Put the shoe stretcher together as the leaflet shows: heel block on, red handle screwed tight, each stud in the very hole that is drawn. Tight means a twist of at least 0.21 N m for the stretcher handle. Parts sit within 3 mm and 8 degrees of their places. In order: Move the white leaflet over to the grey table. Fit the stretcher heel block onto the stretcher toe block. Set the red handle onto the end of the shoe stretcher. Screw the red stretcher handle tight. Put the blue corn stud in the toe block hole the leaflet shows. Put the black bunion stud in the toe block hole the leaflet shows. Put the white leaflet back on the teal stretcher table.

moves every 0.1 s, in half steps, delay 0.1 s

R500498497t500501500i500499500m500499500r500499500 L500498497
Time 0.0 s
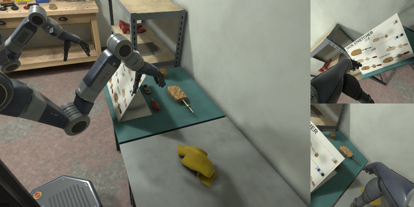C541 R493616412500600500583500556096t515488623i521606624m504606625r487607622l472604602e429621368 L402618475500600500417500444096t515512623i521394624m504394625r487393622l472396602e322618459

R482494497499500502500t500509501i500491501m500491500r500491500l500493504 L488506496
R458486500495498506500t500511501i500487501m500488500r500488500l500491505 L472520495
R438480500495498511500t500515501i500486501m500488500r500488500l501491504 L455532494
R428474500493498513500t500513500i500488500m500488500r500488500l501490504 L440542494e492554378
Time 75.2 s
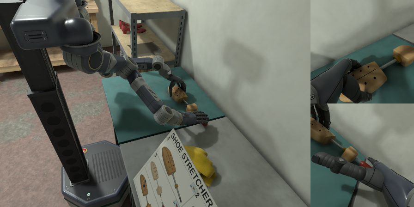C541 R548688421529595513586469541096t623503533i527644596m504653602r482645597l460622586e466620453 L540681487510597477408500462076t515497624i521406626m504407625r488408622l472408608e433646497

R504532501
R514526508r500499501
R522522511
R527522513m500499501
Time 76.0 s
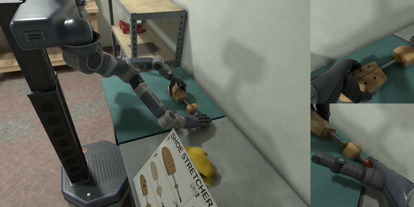C541 R558695426530594514585466541096t623503533i527647592m504654600r482647595l460622586e471621449 L540681487510597477408500462076t515497624i521406626m504407625r488408622l472408608e433645497

R527520513r500498502
R528520511i500498503
R526518510r500501500
R522502509
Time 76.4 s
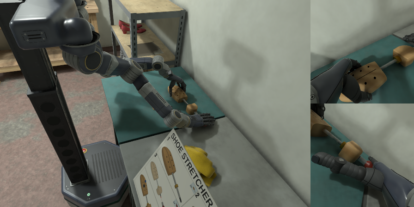C541 R565696429530594514585467541096t623503533i527647593m504654602r482646596l460622586e475621447 L540681487510597477408500462076t515497624i521406626m504407625r488408622l472408608e433645497

R513482505m500500499 Lt502449489l499501500
R484462492m500500499r500498502e495482517
R449450478m500500499e478484528
R422456465m500500501e464496526
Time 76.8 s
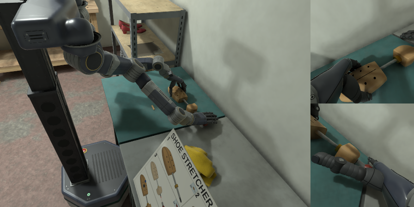C541 R561690427528595513586469541096t623503533i527645595m504653601r482645597l460622586e473618451 L540681487510597477408500462076t515497624i521406626m504407625r488408622l472408608e433646497

R413468459m500500501e460504519
R435494470
R467518485
R491532494
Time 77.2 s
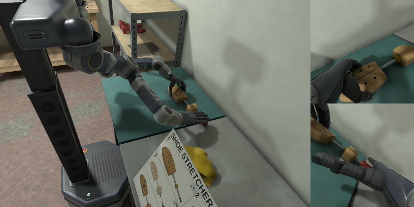C541 R548688421529595513586469541096t623503533i527645595m504653602r482645597l460622586e466620453 L540681487510597477408500462076t515497624i521406626m504407625r488408622l472408608e433645497

R506532502
R514526508
R522524511m500498502r500497503
R527522513e523496492
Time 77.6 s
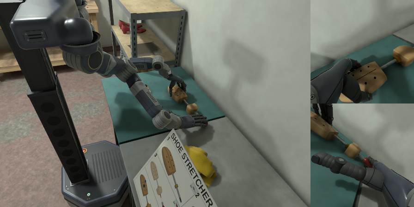C541 R551692423530594514585467541096t623503533i527648592m504656599r482648593l460622586e467622451 L540681487510597477408500462076t516497624i521406626m504407625r488408622l472408608e433645497

R527522513m500498502e524494492
R527520513m500499501r500498503
R526520510r500499502
R526520510m500501499r500500501
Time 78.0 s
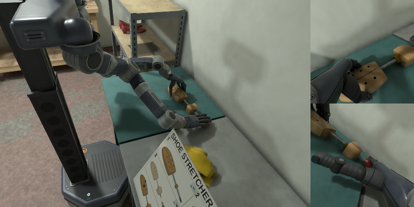C541 R558695426530594515585466541096t622503533i527649590m504654600r482647595l460622586e471621449 L540681487510597477408500462076t516497624i521406626m504407625r488408622l472408608e433645497

R525520512i500497504
R528522511i499497504m500499502r500499501
R528520511r500497503
R522502509i499499502r500497503e522486498
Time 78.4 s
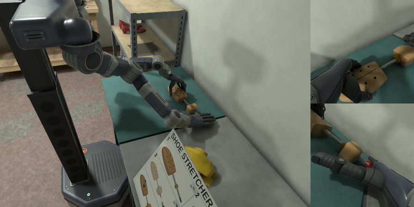C541 R565696429530594514585467541096t622503533i527647592m504655601r482647595l460622586e474621447 L540681487510597477408500462076t516497624i521406626m504407625r488408622l472408608e433645497

R513480505i500499502m500499501
R484462492
R449452478
R422456465e464494525
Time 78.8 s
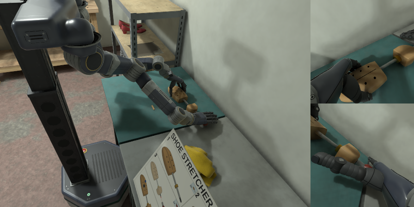C541 R563691428528595513586469541096t622503533i527646594m504654602r482645597l460622586e472618451 L540681487510597477408500462076t516497624i521406626m504407625r488408622l472409608e433646497

R415466460e467498519
R442480473
Lt500449488r500505500l501500500
hold
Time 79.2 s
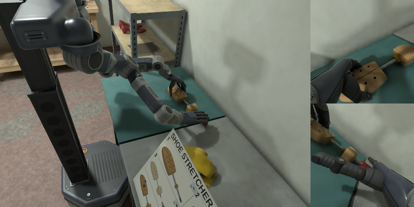C541 R549685422529595513586468541096t622503533i527646594m504654602r482645597l460622586e467618454 L540681487510597477408500462076t516497624i521406626m504407625r488408622l472409608e433646497

hold
hold
R489512496
R481528493502500501500 Lt501451490i500530499l500499500
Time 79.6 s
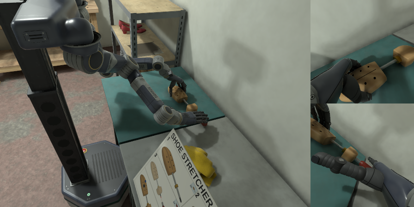C541 R549686421528595513586469541096t622503533i527646594m504654602r482645597l460622586e467619454 L540681487510597476408500462076t514497624i521406626m504406625r488408622l472408608e433646497

R491538496
R504536501 Lt501453490i499529499m501512499
R514530508m500498502r500498502e513504490 Lt501453491l500498499
R523528513i500498503r500497505e520498493 Ll500504501
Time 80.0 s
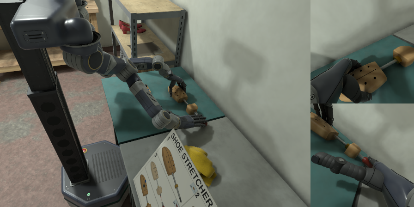C541 R549692422530594515585466540096t622503533i527648591m505656598r482649592l460622586e467622451 L540681487511597476408501461076t515497624i521406626m504406625r488407621l472406608e433645497

R527526513m500497503
R525524512m500498503 Ll500503501
R525526512m500500501
R525526512m500501499r501495506 Lt502451490i499530499m501513499l501499500
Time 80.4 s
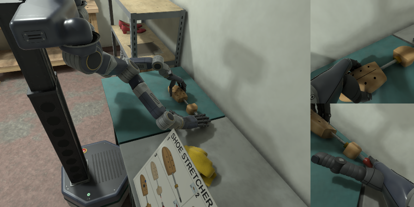C541 R555694425531594516585465540096t622503533i527649590m505655600r481649592l460622586e470622449 L540681487510597476408500461076t514497624i521406626m504406625r488407621l472409608e433646497

R525526512i500497504m500498503r502496505
R525528512
R525530512e524494488
R523526513r501499501e526492489
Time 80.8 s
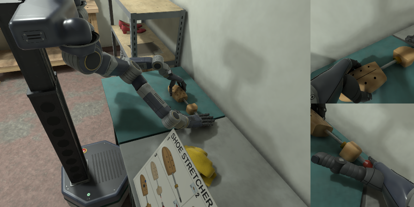C541 R562696428531594515585465540096t622503533i527647593m505654601r481646596l460622586e474621448 L540680487511597477408501461076t515497624i522406626m504406625r488407621l472407608e433645497

R520506510
R509482504
R480464490r500501499 Lt502452490l500502501
R447452477r500501499e474486528 Lt503451489m500513499
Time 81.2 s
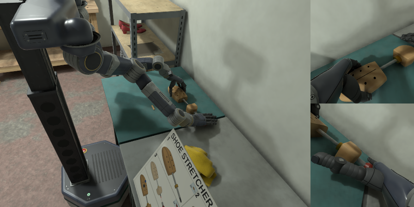C541 R564693429528595514586469541096t622503533i527644597m505654602r482643600l460622586e475618449 L540682487510597476408500462076t514497624i522406626m504406625r488407621l472407608e433646497

R422456465e466492527 Lt503450489i499531499
R415468460e464500520
R436496470
R469520486 Lt502451490i499530499l500502501
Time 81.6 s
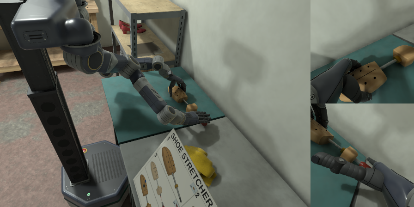C541 R549686422528595514586468541096t622503533i527644597m505654602r482644599l460622586e467619454 L540681487510597476408500462076t515497624i521406626m504406625r487407622l472408608e433646497

R491534496
R506538502
R514534508r501497503
R523528511i500500501e519500490
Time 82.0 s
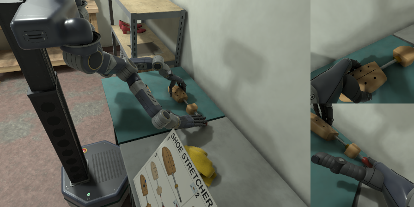C541 R549692421530594515585466540096t622503533i527647593m505656599r481647595l460622586e467622451 L540680487510597476408501462076t515497624i521406626m504406625r487408621l472408608e433645497

R527528513m500498502r501495506e523496492
R526528515i500499502m500497503e521496491
R526528515m500496505r500496504 Lt502450489i499531498
R526528515i500499502m500497504
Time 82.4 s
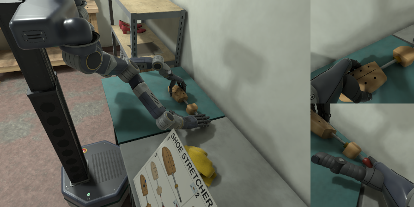C541 R556694425532594516585465540096t622503533i527648591m505657598r481646596l460622586e470621449 L540680487510597476408501462076t515497624i521406626m504406625r488408621l472408608e433645497

R525528514i500499501r502497503
R526530515
R527530513r502498502
R525524512 Lt501451490i499530499l501502501
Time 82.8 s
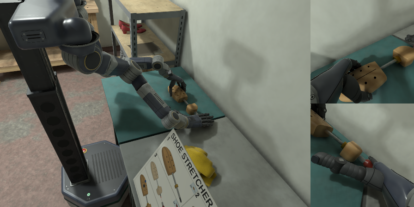C541 R563696428531594515585465540096t622503533i527648591m505657598r483644598l460622586e474621447 L540680487510597476408501462076t516497624i521406626m504406625r488408621l472408608e433645497

R522504511m500499501r501497502e522484500
R513480505r501497502e517474511
R482462491e494478521 Lt501450489l501502501
R445450476m500502497e474486528
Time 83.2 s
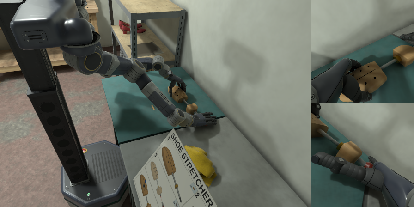C541 R566694429528595514586468541096t622503533i527647592m505653603r484640601l460622586e475618450 L540681487510597476408500462076t515497624i521406626m504407625r488408621l472408608e433646497

R420456464i500500499e464496526 Lt502449488i499531498
R415468460e463504518
R438496471e474510505
R469522486 Lt502451489i499530498
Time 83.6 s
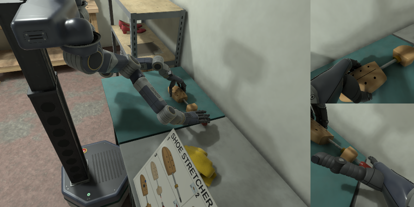C541 R549686421528595514586468541096t622503533i527647591m505652604r484640601l460622586e467618454 L540681487510597476408500462076t515497624i521406626m504406625r487408621l472409608e433646497

R491536494 Lt501452490i499529499m501512499
R506536502 Lt501454491i499528499
R514534508m499500499r500496504 Lt501455491
R525530514m499499502r500494506 Ll500501500
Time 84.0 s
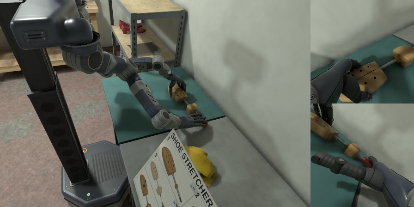C541 R549692421531594515585466540096t622503533i527647591m505656599r482645595l460622586e467622451 L540680486511597476408501461076t516497624i521406626m504407625r487408621l473409608e433645497

R529528518m500499502r501494507e523496492 Lt500454491
R529530518e524494492
R526526515r502494506e523496492 Ll500499500
R523524513m500497505r502496504e521496491
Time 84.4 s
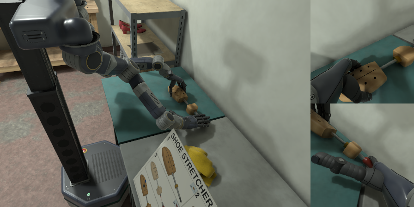C541 R556695425531594515585465540096t622503533i527648590m505659595r481644597l460622586e471621450 L540681487510597476408500462076t515497624i521406626m504407625r488408621l472409608e433645497

R525524514
R528526517r501499501 Ll501503501
R528524516 Ll501501500
R526520515i500499501m501496505r500498502
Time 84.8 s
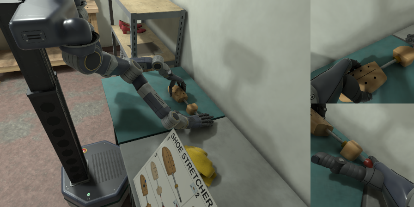C541 R562696428531594515585466540096t622503533i527648590m505659595r482642598l460622586e474621448 L540681487510597476408500461076t516497624i521406626m504407625r488408621l472408608e433645497

R523500511i500500501m500498503r501497504 Ll500501501
R514478508m500500501r501496504e513476510 Ll500499500
R484460492i500499500m499502498e496476522
R448452475i500499500m499500500r500499501e476484529 Ll500502501
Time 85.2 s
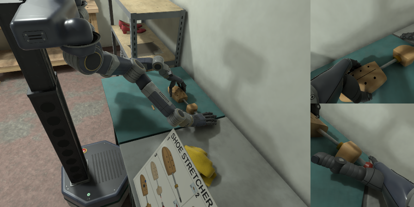C541 R564692429528595514586469541096t622502533i527648591m505657598r483638602l460622586e475617450 L540681487510597476408500462076t514497624i521406626m504406625r488408621l473407608e433646497

R420456464i500500499e464496526
R412468461m500500501e460504519
R436496470e474510505
R469522486
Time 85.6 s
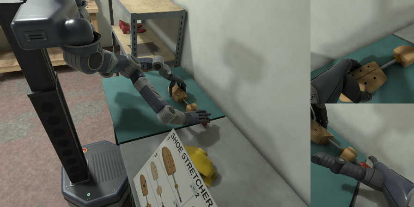C541 R549686422528595514586468541096t622502533i527648590m504657598r483639602l460622586e468618454 L540681487510597476408500462076t515497624i521406626m504406625r487408622l472408608e433646497

R493536497
R506538502
R516532508
R525528514r501495505
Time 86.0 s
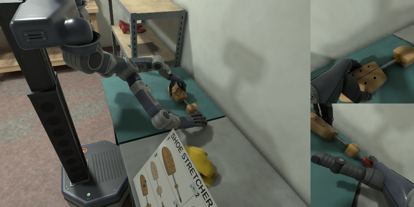C541 R549692421530594514585466540096t622502533i527648590m505657597r481645595l460622586e467621451 L540680487510597476408501461076t515497624i521406626m504407625r487408621l472408608e433645497

R529526518e523496492
R529524520m500497504r505496505e523494492
R525522518m500496506r505498503e521496491
R523522518r505499501
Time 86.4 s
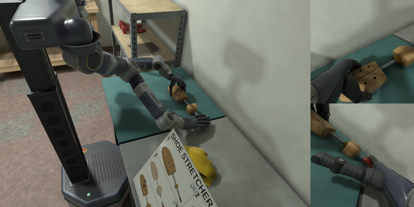C541 R556695424531594515585466539096t622502533i527648589m504660593r480644597l460622586e471621450 L540681487510597476408500462076t515497624i521406626m504406625r487408621l472408608e433645497

R526524517m500496505r502498502
R528524516r500499501
R529524514m501496505r499500500
R527522513
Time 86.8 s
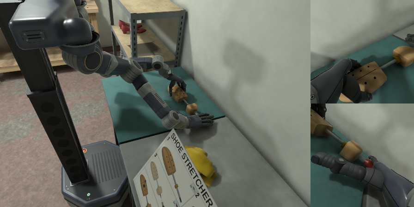C541 R562696428531594515585466540096t622502533i527648589m504659595r481642598l460622586e474620448 L540681487510597476408501462076t515497624i521406626m504406625r487408621l472408608e433645497

R522502511m500500501r501496503e520486499
R511478504r501495504e513476510
R483460489i500499501m499503496r501496504e494480521
R448450475i499500500m500501499r500499501e474486528
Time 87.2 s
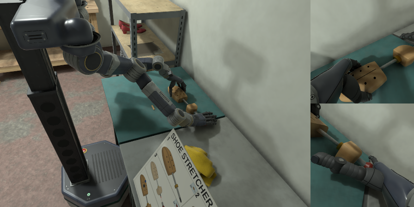C541 R564692429528595514586469541096t622502533i527648590m504658597r482638601l460622586e476617450 L540681487510597476408500462076t514497624i521406626m504406625r487408621l472408608e433646497

R420456464i500500499e464496526
R414466462e462502519
R446482474e479502509
R482496491
